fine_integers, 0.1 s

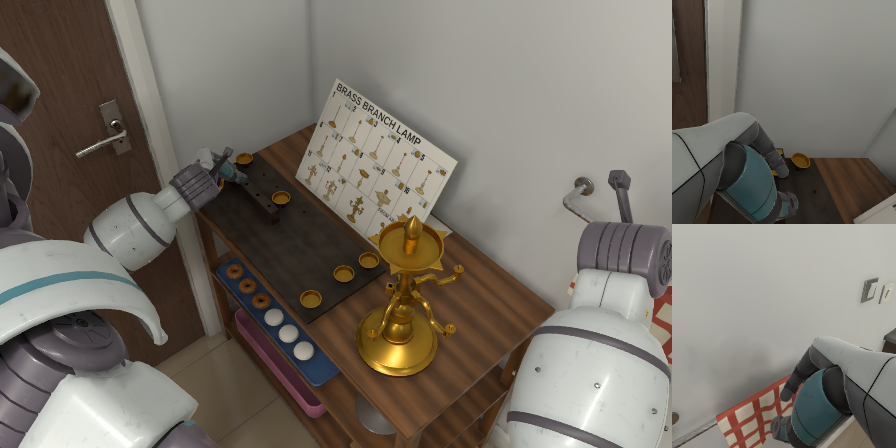R 766 -504 442, 45 38 -81, 65 -76 0, 11, tips 21 36 153, 23 81 155, 8 54 92. L 588 391 110, 70 3 -71, 4 -100 -1, 12, tips 21 -35 153, 23 -81 155, 9 -54 93. Base. Camera 61 -608 1117, 44 51 -74, 76 -65 0
76637,-50438,44169,-26354,-9645,-8494,1095,2143,3609,15295,2307,8069,15457,843,5419,9248,58850,39136,10963,-28852,-485,-11834,1182,2120,-3533,15343,2339,-8061,15516,885,-5449,9253,0,0,0

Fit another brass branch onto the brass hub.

76637,-50429,44243,-26363,-9647,-8492,1080,2158,3617,15297,2310,8090,15467,884,5406,9183,57261,42859,10434,-28706,-1029,-11770,1182,2132,-3528,15340,2337,-8077,15515,884,-5447,9261,6,1,1
